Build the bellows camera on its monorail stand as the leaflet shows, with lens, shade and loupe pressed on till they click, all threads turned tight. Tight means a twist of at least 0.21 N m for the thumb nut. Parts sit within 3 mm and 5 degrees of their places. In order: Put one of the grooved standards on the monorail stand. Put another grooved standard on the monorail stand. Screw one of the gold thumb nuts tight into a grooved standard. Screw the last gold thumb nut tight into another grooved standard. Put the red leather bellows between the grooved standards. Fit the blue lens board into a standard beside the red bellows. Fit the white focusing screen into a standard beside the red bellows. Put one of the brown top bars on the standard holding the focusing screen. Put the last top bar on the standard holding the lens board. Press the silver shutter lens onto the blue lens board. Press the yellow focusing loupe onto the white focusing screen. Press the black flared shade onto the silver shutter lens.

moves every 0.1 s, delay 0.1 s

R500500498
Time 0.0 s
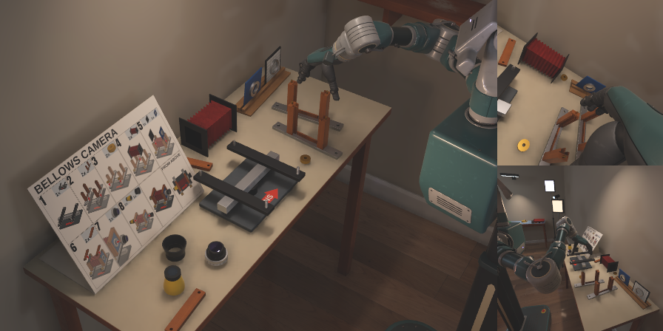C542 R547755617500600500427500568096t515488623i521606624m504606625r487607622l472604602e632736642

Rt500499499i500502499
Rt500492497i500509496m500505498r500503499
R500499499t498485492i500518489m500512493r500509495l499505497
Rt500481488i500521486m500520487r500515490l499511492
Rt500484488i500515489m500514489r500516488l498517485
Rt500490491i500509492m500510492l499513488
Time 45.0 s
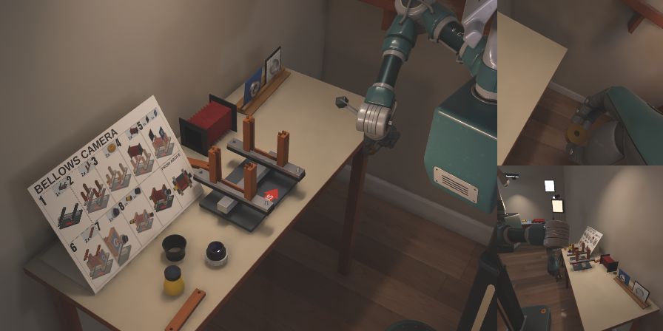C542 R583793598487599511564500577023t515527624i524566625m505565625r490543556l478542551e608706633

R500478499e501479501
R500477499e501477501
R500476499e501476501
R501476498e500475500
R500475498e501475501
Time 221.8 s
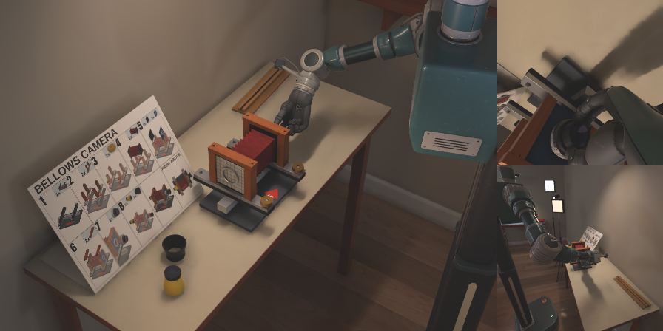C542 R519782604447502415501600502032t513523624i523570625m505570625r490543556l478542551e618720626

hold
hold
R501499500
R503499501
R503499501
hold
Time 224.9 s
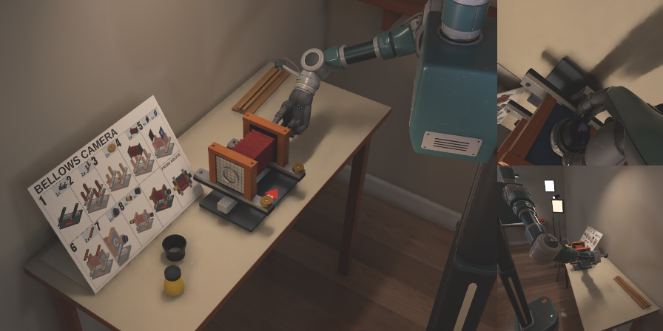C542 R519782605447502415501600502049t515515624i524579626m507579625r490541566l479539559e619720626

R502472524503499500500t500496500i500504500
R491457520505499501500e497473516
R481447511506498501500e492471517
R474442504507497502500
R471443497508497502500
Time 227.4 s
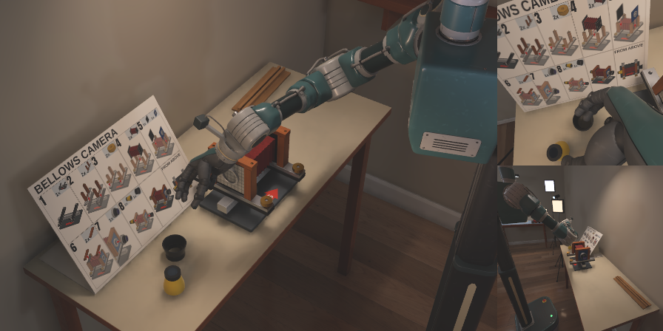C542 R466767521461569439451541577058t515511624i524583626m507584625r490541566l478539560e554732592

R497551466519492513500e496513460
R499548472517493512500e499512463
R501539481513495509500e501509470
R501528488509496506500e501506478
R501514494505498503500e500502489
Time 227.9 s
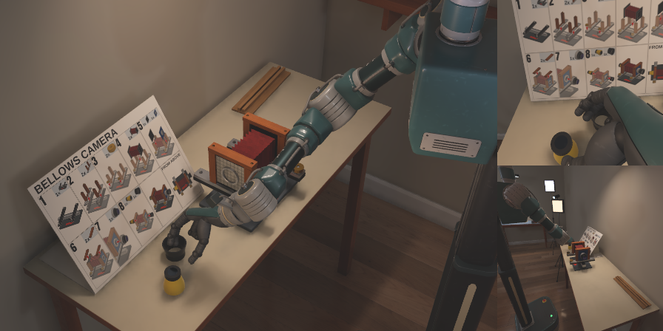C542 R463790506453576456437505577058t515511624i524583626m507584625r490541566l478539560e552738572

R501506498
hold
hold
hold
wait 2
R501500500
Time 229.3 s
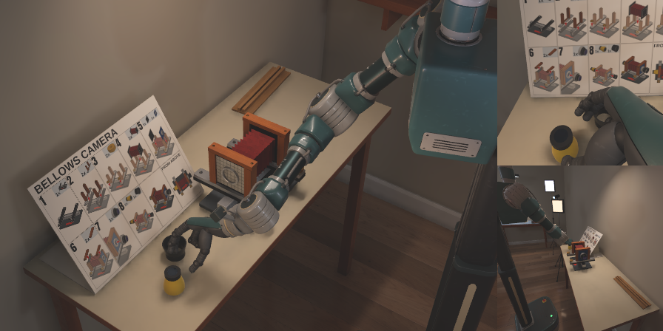C542 R463795505451577458435500576057t515511624i524583626m507583625r490541566l478539560e552738569

R490517491500500501500
R491517491t500499500
R493513493
R496508496
hold
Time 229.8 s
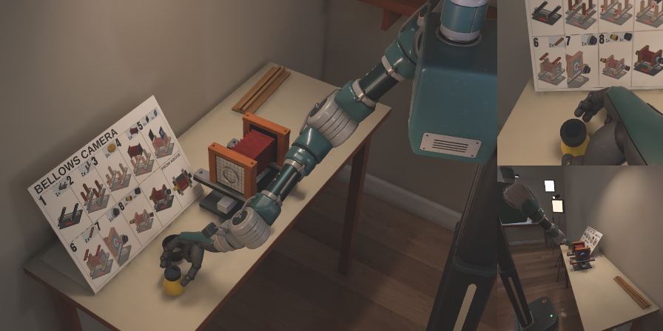C542 R458803501451576458435500576054t515512624i524581626m507582625r490541566l478539560e550738560

hold
hold
hold
R501499499t500503500i500497500m500498500
Rt500505500i500495500m500495500
Rt500505500i500495500
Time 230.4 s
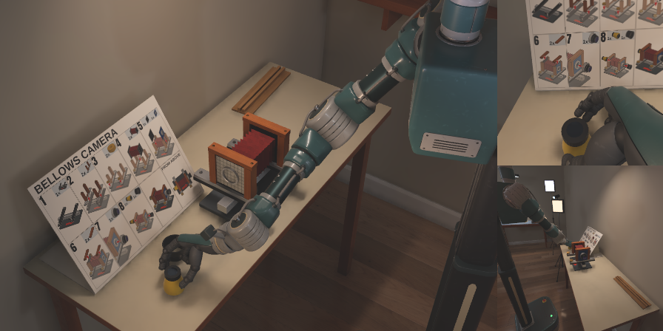C542 R458804500451576458435500576054t515513624i524581626m507582625r490541566l478539560e550738558

Rt500504500i500494500m500495500
Rt500504500i500494500m500495500
Ri500494500m500495500
Rt500504500i500494500m500496500
Rt500504500i500494500m500496500
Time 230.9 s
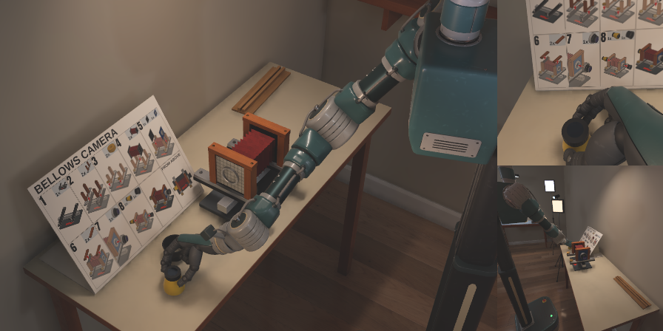C542 R458803500451576458435500576037t515520624i524571626m507573625r490541566l478539560e550738558

Rt500501500i500499499m500496500
Rt500499500m500496500
Rt500501500i500497499m499500500
Rt501512498i499493499m500497499r500500499l501501499
Rt502522495i499489498m500493497r500500497l501500497
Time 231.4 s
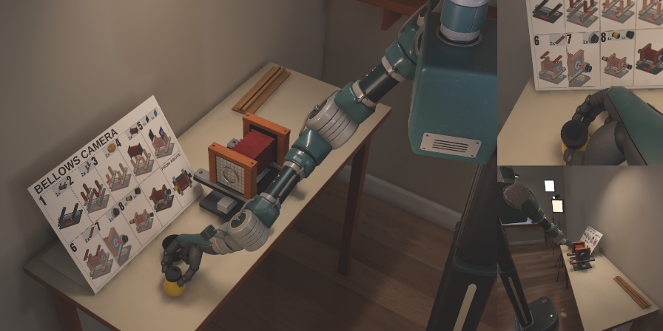C542 R458803500451576458435500576034t515519625i524569625m506569625r490541566l478539560e550738558

Rt502528492i498486496m500489496l501500497
Ri498485496r500500497l501500497
Ri498484496m499489496r500500497l501501497
Rt503525493
Rr500501497l500500498
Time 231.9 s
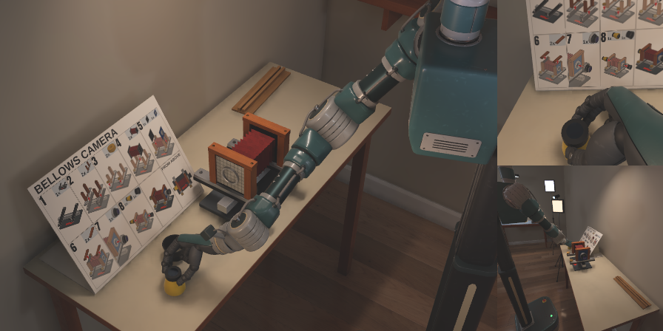C542 R458803500451576458435500576030t514523624i524568625m507568625r490541562l479539556e550738558

Rl500500498
hold
R501495500r500501497l500501498
R501487500
R498476506502499496500e491492516
R496467515506496489500e484483524
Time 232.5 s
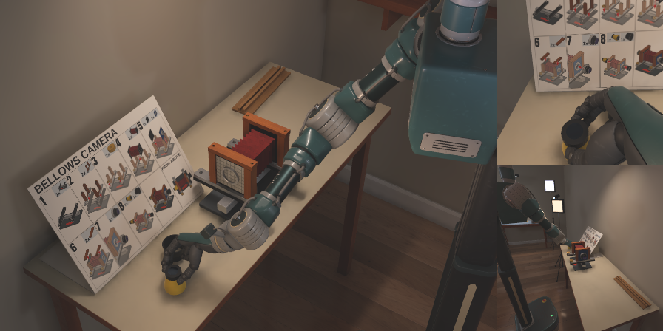C542 R458802500451577458435500576030t514523624i525567626m506568625r490542557l478541552e550738560

R494463526511493482500t504526492r500501499l500501499e478475529
R496466534514491476500e475470526
R501470539517490472500e475468522
R509472541518489471500e478469519
R517474541520489472500e481471516
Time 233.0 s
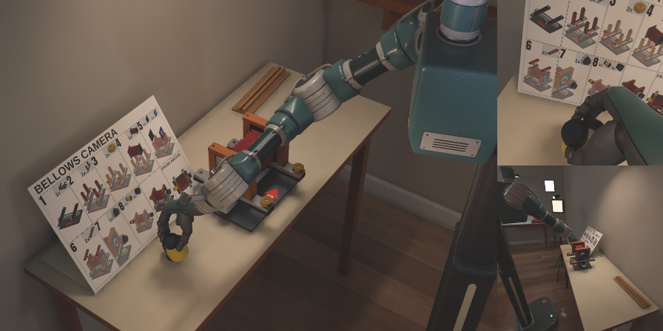C542 R457787514482594471428508569030t515523624i525568626m506568625r490543556l478542551e540727572

R523477541521489473500e484474512
R524482537522489474500e486477504
R522488532522489474500e486480494
R518495523523489475500e484483479
R514503515525489475500
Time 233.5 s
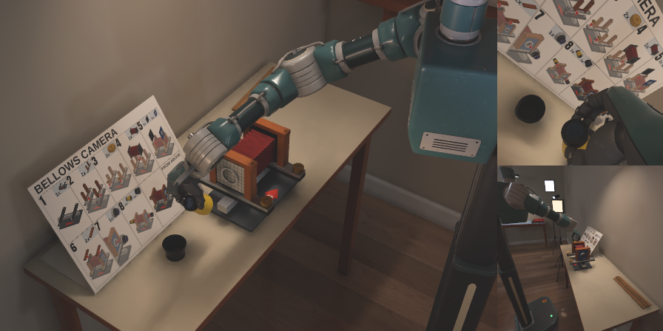C542 R469777535528596506422519560030t515523624i525568626m506568625r490543556l478542551e533715577

R511510508526489477500
R510514505526490478500t503525493i497484495m500490497
R511512508522491482500
R513507512514494489500
R511503513
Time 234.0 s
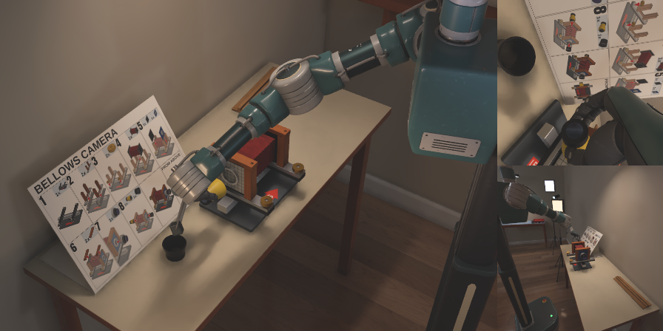C542 R475781542555570546421525556030t515523624i524568626m507568625r490543556l478542550e529712555

R507501509
R503500503500500500500
R501499499
hold
hold
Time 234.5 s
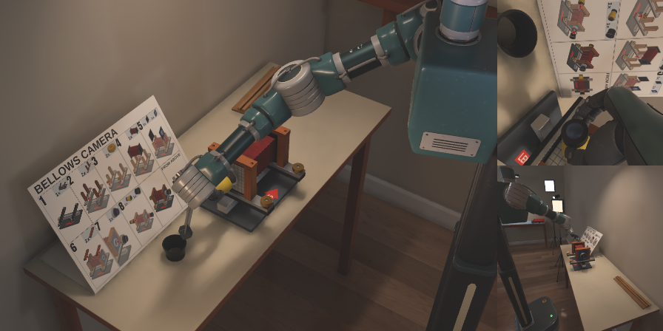C542 R478782546557562554420526555030t515523624i524568626m507568625r490543556l478542550e529713557

hold
R502500500501500500500
R503500500502499499500
R504500501502498499500
R504499503
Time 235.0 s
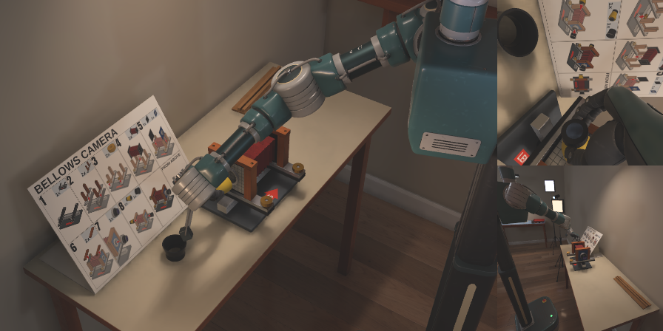C542 R478782546557561555420526555030t515523624i524568626m507568625r490543556l478542550e529713557

R505499505
R505499505
R505500505
R504500504
R504499504
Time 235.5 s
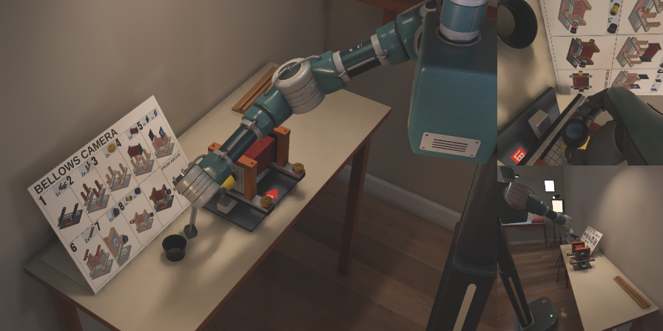C542 R480782549557560556420526554030t515523624i524568626m507568625r490543556l478542550e530714561

R504499504
R505499505
R505500504
R504499504
R503499502
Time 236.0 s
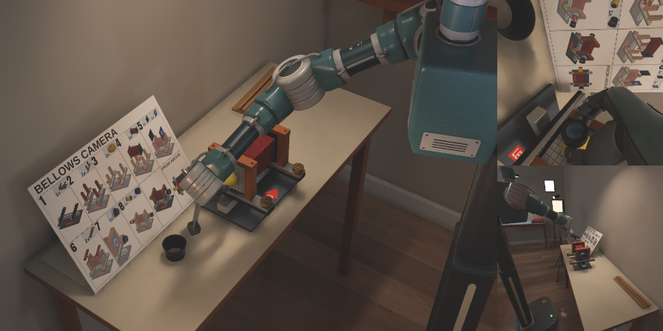C542 R482782551557560556420526554030t515523624i524568626m507568625r490543556l478542550e530714564

hold
hold
R500500499
R499500497
R499499497
hold
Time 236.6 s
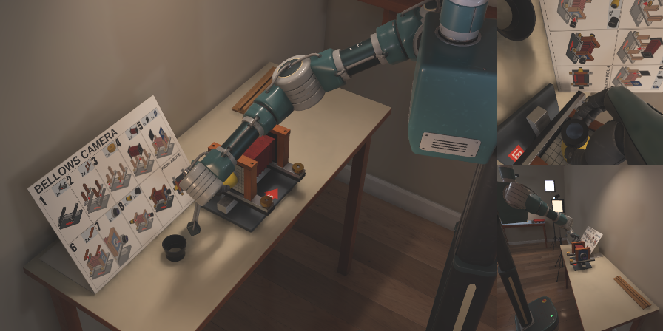C542 R482782551557560556420526554030t515523624i524568626m507568625r490543556l478542550e530714564

hold
hold
R500499498
R499499497
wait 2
R501499498t503520495i498488496m499493497
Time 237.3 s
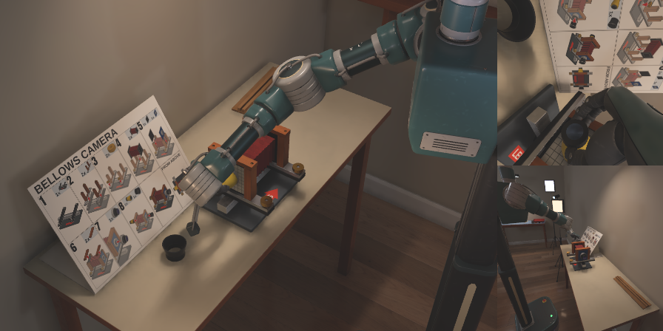C542 R481782551557560556420526554030t514522624i524567626m507568625r490543556l478542550e530714563

R502499499t501507499i499496499m500498499
Rt500499500i500501500m500501500
Rt500499500i500501500
Rt500498500i500502500m500502500
R501499500t500498500i500502500m500502500
Rt500495500i500507500m500506500r500499501l500499501
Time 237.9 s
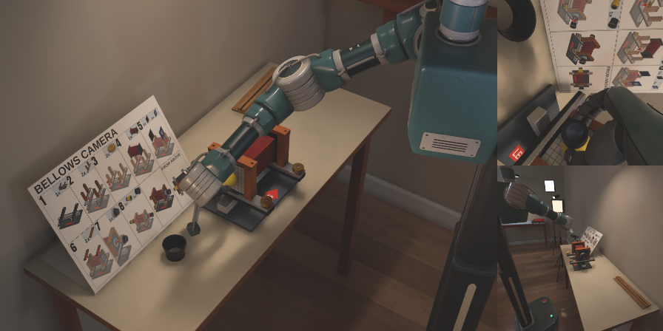C542 R481782550557560556420526554035t514520625i524570626m507570625r490543556l478542550e530714564

Rt501491500i500511500m500510500r500499502l501497503
Rt501494500m500509500r500498506l500499504
Rr500499504l500499503
Rl501500505
Rr500498503
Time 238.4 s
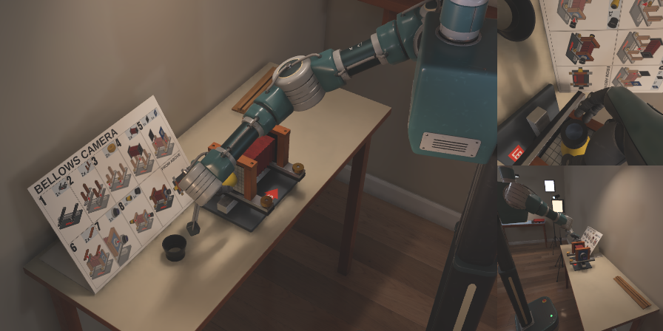C542 R481782551557560556420526554054t515512625i524581626m507581625r490541561l478539555e530714564

Rr500498503l501500504
Rr500499503l500500502
hold
Rr500501501
R498496495r500501501
R492491491t500499500i500501500m500502500r500501501
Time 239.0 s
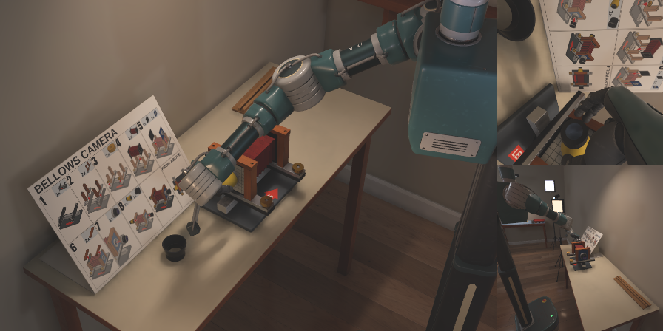C542 R481782551557560556420526554054t515512625i524581626m507581625r490540565l479539559e530714564

R483488484496499504500t500494500i500507500m500507500
R475490480491498509500t500491500i500509500m500509500e492487490
R473501480485497515500t500493500
R475514483480497520500
R478524480476496522500
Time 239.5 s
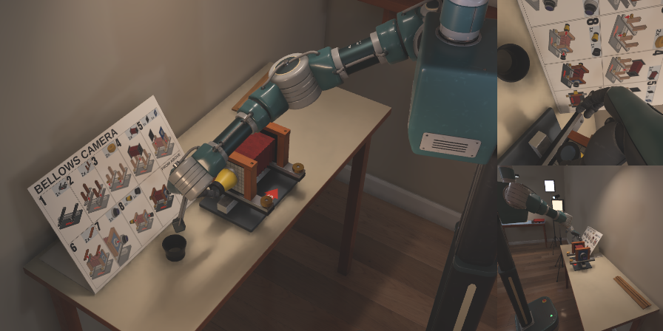C542 R470780542546575548415521548071t515504625i524590626m507590625r490540566l479539559e528710560

R478527473474496523500
R478529468474495523500
R480531469475496523500
R485529478479496519500
R492525488484497514500
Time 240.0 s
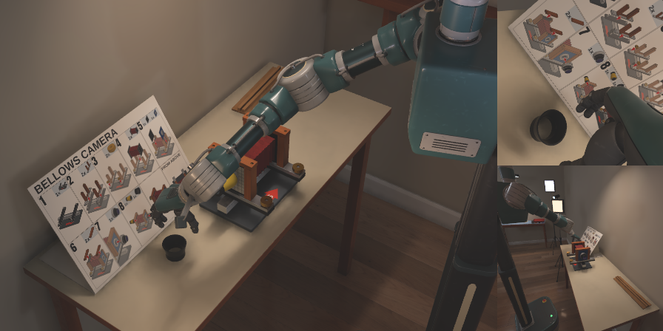C542 R458795527510599512407505536072t515503625i524590626m507590625r490540566l479539559e533718568

R496516497490498508500
hold
hold
hold
R501506499t500502500i500498500m500498500
R501513499500501501500t500505500m500497500
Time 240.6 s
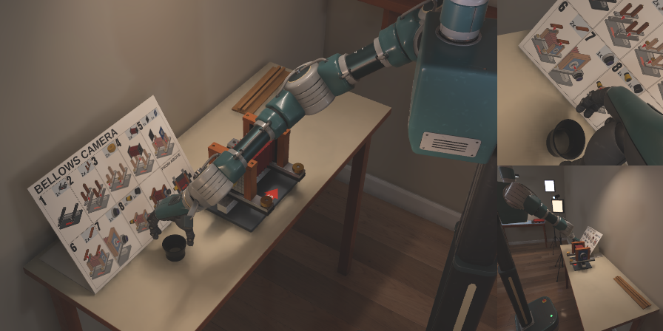C542 R455800526500600500406501534072t515503625i524590626m507590625r490540566l479539559e537723571

R502519499t500501500i500499500m500498500e501504488
R502522499t500504500i500498500m500497500
R501520500t500499500i500499500m500501500
R502517499m500501500
R501509500i500501500
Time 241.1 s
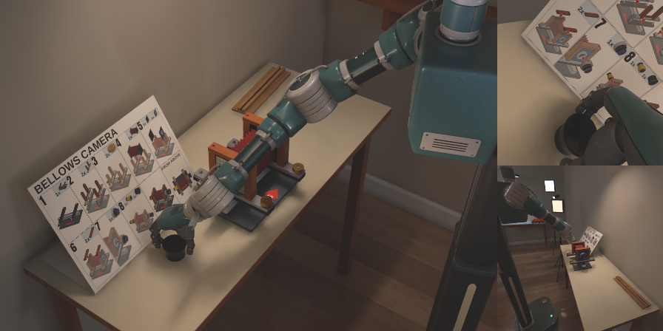C542 R455809526500600500406500534065t515507625i524588626m507587625r490540566l479539559e538725566

hold
hold
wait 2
Rt500502500i500498500m500497500
Rt500504500i500496500m500495500
hold
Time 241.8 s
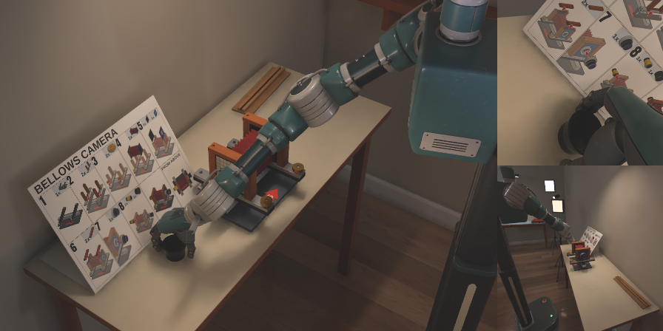C542 R455812526500600500406500534065t515507625i524587626m507587625r490540566l479539559e539726564

Rt500504500i500496500m500495500
Rt500504500i500496500m500495500
Rt500504500i500496500m500495500
Rt500504500i500495500m500495500
Rt500504500i500495500m500495500
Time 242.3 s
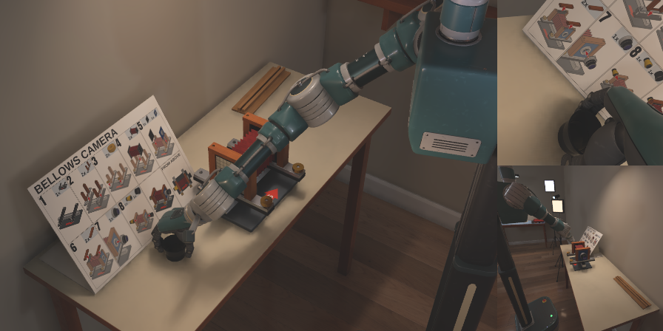C542 R455812526500600500406500534052t515513625i524581626m507579625r490540566l479539559e539726564

Rt500504500i500495500m500495500
Rt500504500i500494500m500495500
Rt500499500i500494500m499500500
Ri500494500m500501500
Rt500508499i500497499m500496499
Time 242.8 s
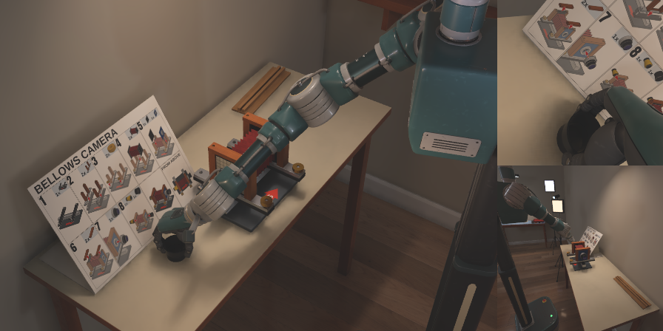C542 R455812526500600500406500534045t515514625i524573626m506575626r490540566l479539559e539726564

Rt501522496i499493498m500490497r500500498l500500498
Rt503533492i498487496m499485495r500500497
Rt503532491i498485496m499484495l501500497
Rt503532491i498483496m500483495r500500497
Rm500483495r500500497l501501498
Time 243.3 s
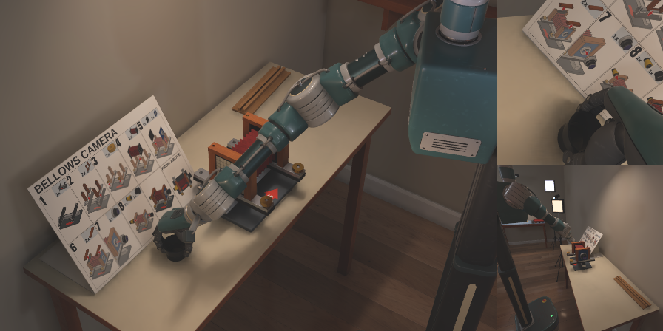C542 R455812526500600500406500534041t515517624i524573625m506574625r491540563l479539557e539726564

Rl500500498
Rr500500497l500500498
hold
Rr499501497l500501498
R501494499
R501486499
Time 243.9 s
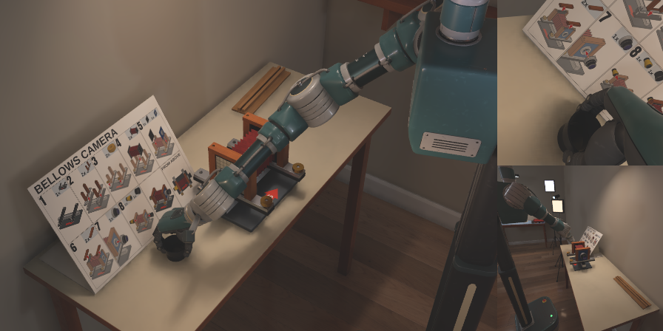C542 R455812526500600500406500534041t515518624i524573625m506574625r490541558l479540553e539726564

R502474502500501499500r500501499l500501499
R504463506499504497500
R505453512497508495500e493483531
R507447518494512492500r500501499l500501499e493479533
R509443523493514489500e495478533
